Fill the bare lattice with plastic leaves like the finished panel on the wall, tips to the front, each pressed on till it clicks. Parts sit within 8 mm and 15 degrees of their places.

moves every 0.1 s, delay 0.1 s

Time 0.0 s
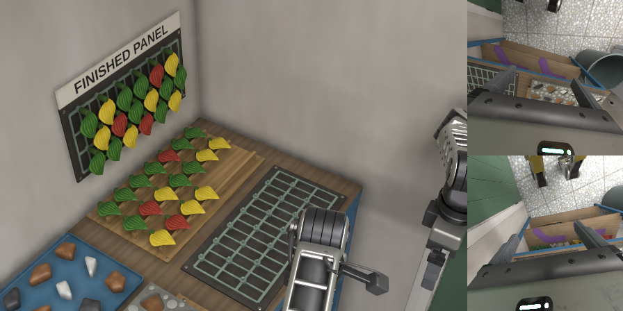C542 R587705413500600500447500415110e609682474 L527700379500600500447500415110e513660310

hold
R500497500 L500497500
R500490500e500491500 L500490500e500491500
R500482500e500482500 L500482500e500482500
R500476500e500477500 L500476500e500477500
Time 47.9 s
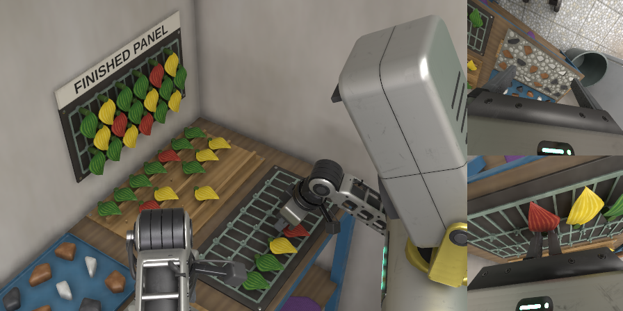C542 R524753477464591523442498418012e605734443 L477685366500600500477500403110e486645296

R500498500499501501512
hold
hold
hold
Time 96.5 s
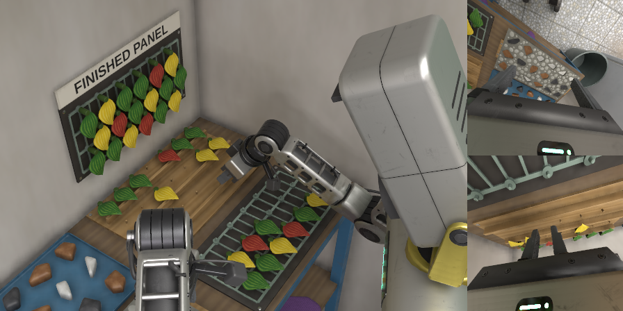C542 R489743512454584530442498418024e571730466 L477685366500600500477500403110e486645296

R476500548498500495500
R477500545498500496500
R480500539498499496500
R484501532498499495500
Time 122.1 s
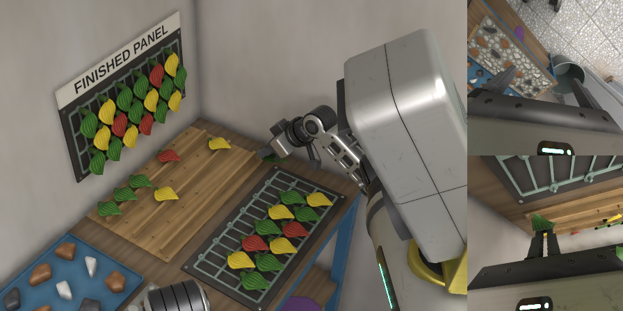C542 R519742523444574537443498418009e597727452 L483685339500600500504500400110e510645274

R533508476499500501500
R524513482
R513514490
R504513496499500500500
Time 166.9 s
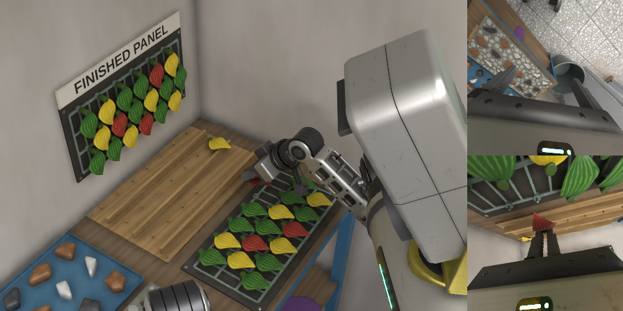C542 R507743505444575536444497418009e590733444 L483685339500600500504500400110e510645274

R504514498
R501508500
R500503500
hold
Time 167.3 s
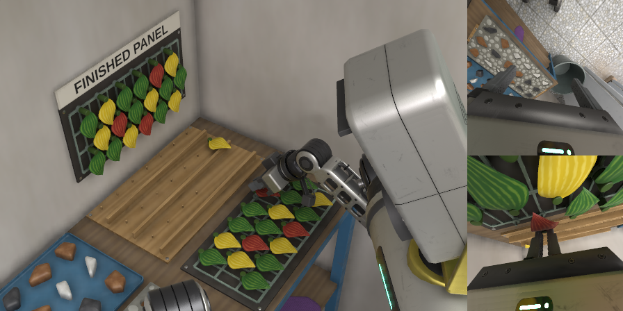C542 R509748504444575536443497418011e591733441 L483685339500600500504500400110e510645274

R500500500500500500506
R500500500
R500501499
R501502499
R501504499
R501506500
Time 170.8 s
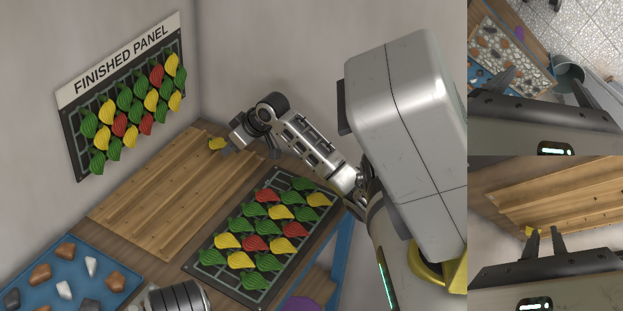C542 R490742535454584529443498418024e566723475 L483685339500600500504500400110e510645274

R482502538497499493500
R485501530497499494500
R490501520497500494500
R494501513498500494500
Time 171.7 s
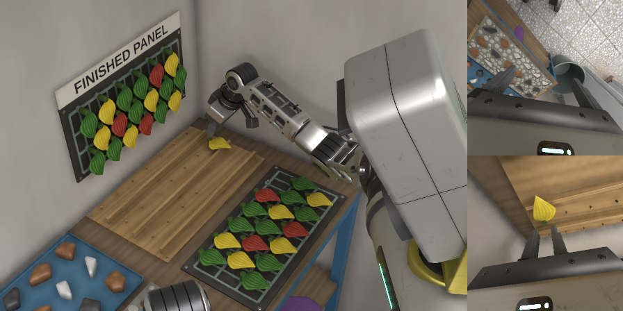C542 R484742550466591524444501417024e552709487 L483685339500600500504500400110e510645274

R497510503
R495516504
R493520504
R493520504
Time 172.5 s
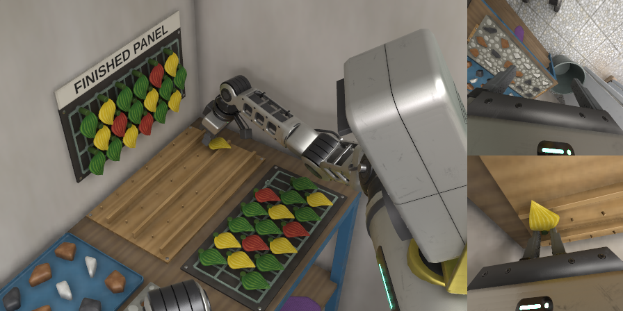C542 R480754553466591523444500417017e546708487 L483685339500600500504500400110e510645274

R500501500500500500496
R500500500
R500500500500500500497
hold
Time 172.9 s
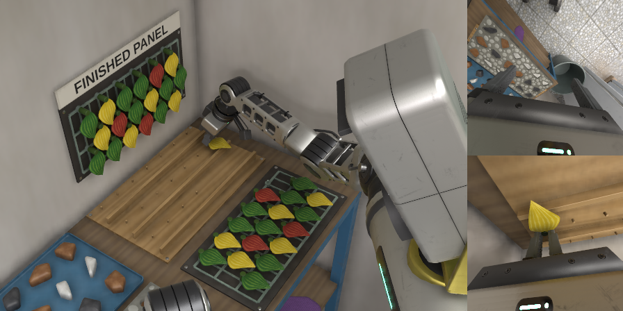C542 R480754553466591523444500417013e546708487 L483685339500600500504500400110e510645274

R500500500500500500497
R500500500500500500497
R500500500500500500497
hold
R500499500500500500497
R500496500
R500491499
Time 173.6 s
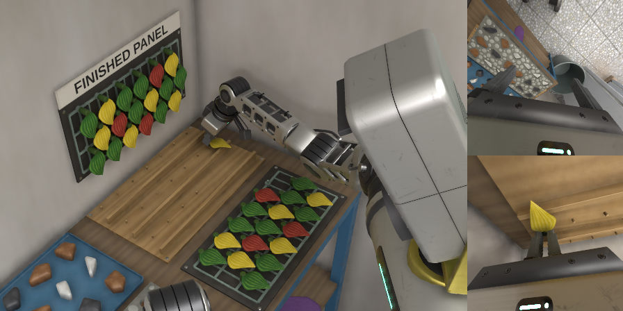C542 R480754553466591524444500417010e546708487 L483685339500600500504500400110e510645274

R504486497
R508483494
R518480485
R527478476
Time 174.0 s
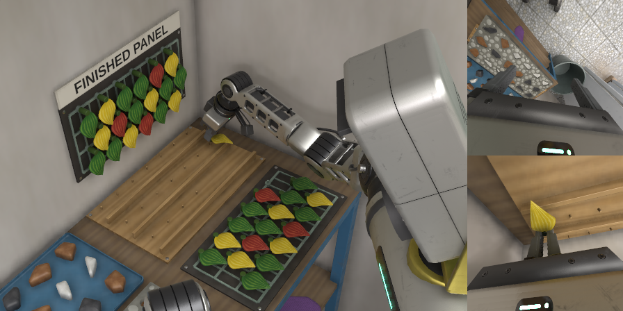C542 R482748551466591524444500417010e552710486 L483685339500600500504500400110e510645274

R534485468499500501500
R538495462
R540501459498501500500
R540501459
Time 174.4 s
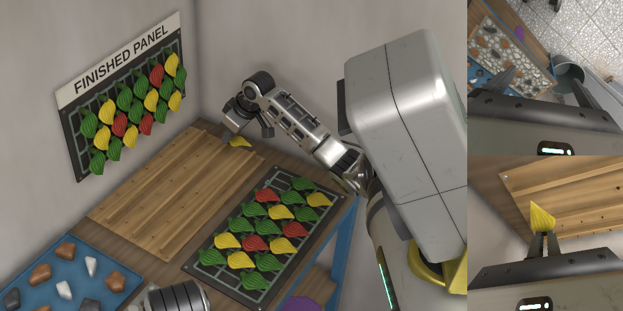C542 R497742537465591523444499417010e568720478 L483685339500600500504500400110e510645274

R539502460499501500500
R537504461499501500500
R529510468498501500500
R521515478
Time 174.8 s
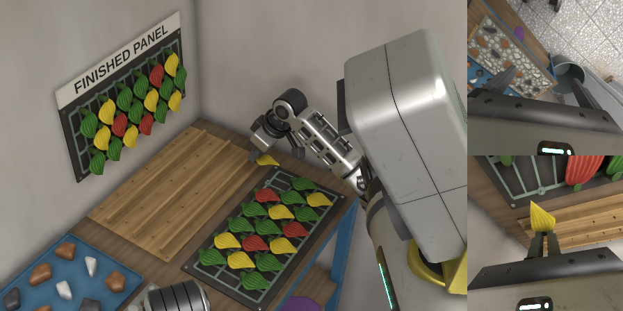C542 R513743520465591523442498418010e582727465 L483685339500600500504500400110e510645274

R511517489
R504515496
R500509499
hold
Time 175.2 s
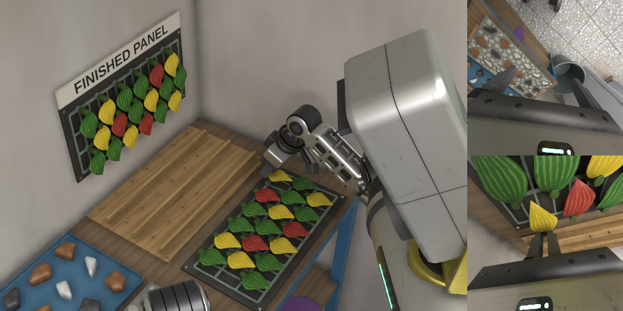C542 R517750516465591522442497419011e585729460 L483685339500600500504500400110e510645274

R500500500500500500506
hold
R500500500
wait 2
R500501499
R501502499
R501505499
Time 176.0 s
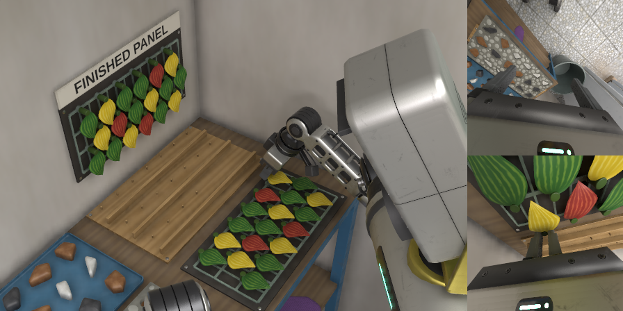C542 R517750515465591522442497419012e585729459 L483685339500600500504500400110e510645274

R500506500500500500506
R500505500
hold
hold
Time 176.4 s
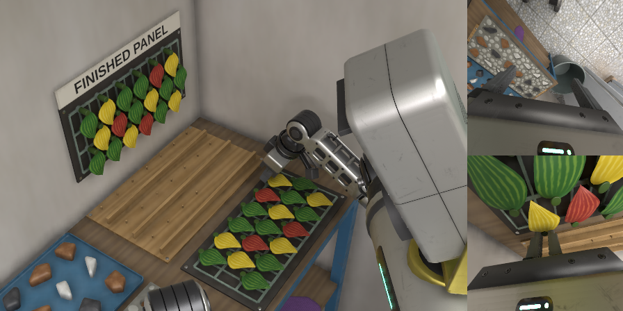C542 R517752515465591522442497419012e586729459 L483685339500600500504500400110e510645274

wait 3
R500504500500500500492
R500509500
R500511500
R501511500
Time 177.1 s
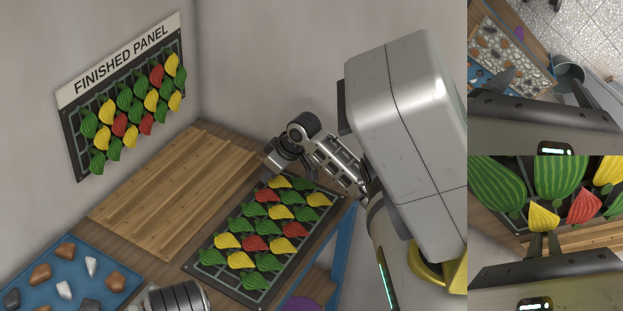C542 R517753515465591522442498419012e586729458 L483685339500600500504500400110e510645274

R501506499
R501500499
R500498499498500499500
hold
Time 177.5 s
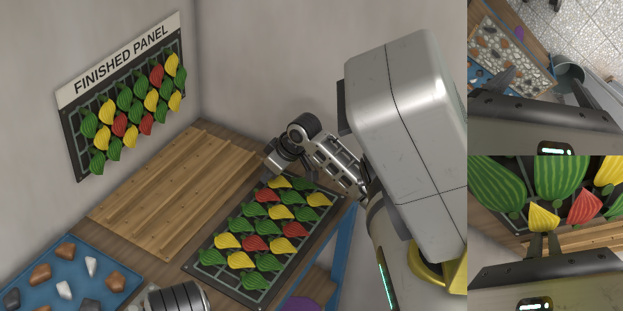C542 R517753515465591522442498419012e586729458 L483685339500600500504500400110e510645274

hold
hold
R501498499499500500512
hold
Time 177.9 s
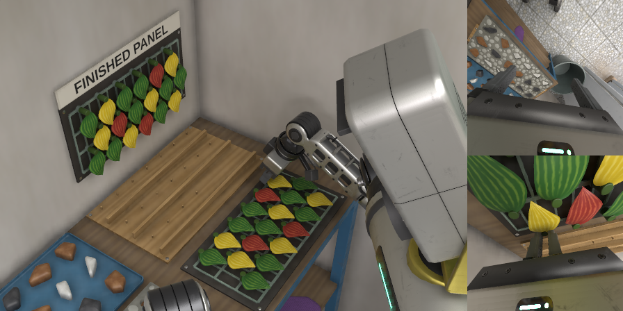C542 R517753515465591522442497419024e586729458 L483685339500600500504500400110e510645274

hold
hold
R499500501
R499494501
R498486501501500501540
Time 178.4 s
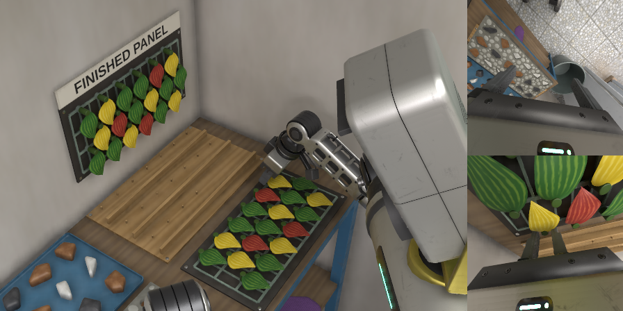C542 R517752515466591521442497419024e585729459 L483685339500600500504500400110e510645274

R496474500503500503540
R495465498505500506540
R495459490507499508540e498502497
R497457482508499509540
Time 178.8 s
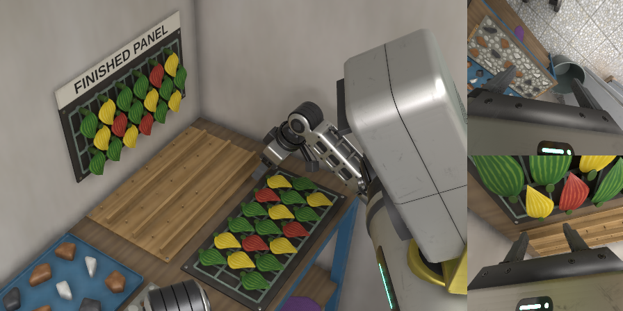C542 R515740515460588526442498418084e585729460 L483685339500600500504500400110e510645274

R499458479508499510512
R500463479507499509500
R499470482505500507500
R499476485504500505500
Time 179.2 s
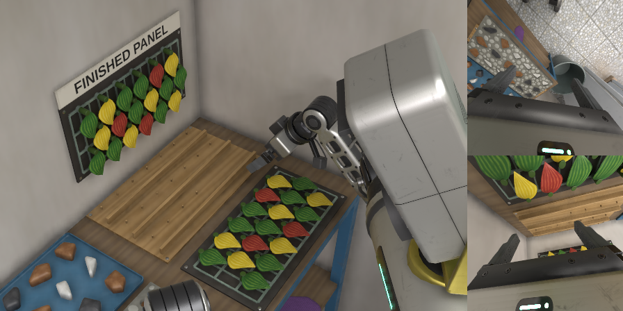C542 R515723506448578535444500417110e585730457 L483685339500600500504500400110e510645274

R499483490503499504500
R500489494502499503500
R500495497
hold
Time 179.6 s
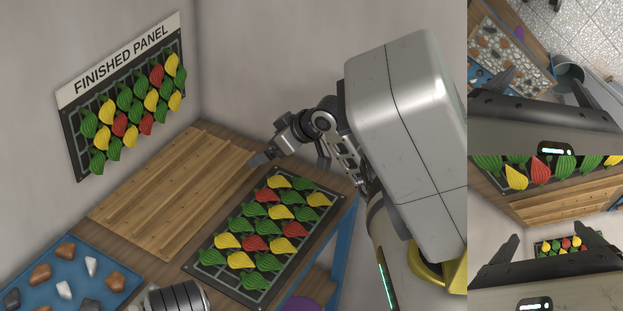C542 R515716502444574538444500417110e585730456 L483685339500600500504500400110e510645274

hold
hold
hold
hold
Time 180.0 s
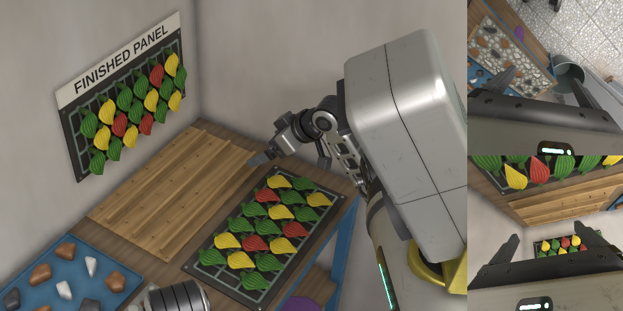C542 R515716502444574538444500417110e585730456 L483685339500600500504500400110e510645274

hold
hold
hold
hold
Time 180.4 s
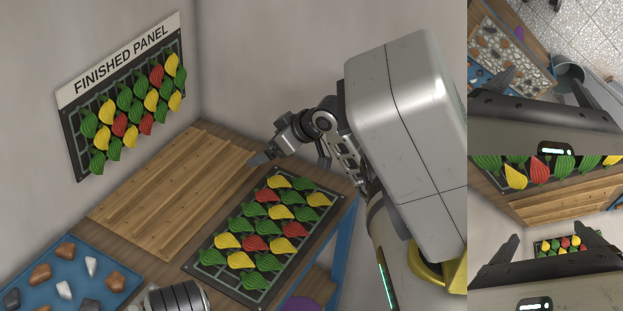C542 R515716502444574538444500417110e585730456 L483685339500600500504500400110e510645274

done
